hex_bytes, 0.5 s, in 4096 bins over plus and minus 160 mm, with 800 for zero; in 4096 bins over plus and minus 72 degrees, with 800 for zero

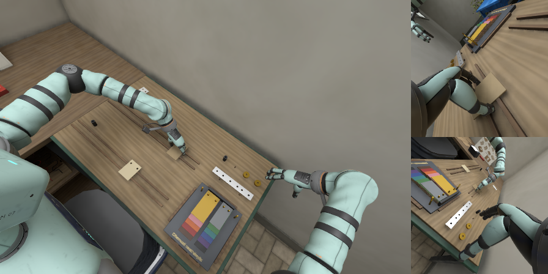R 317 574 176, 0 100 0, -79 0 61, 81, tips 13 -10 103, 18 89 104, 3 90 105. L -38 725 367, 1 100 -1, -79 1 62, 35, tips 13 -7 105, 12 -72 106, 6 -37 62. Base. Camera 1599, 10 85 51, 99 -11 0

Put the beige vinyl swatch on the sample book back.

8008008008008008000008008008008008008008008008008037EF6F8800800800C507FA78D7E87FD8717E88007FF7CD800800800
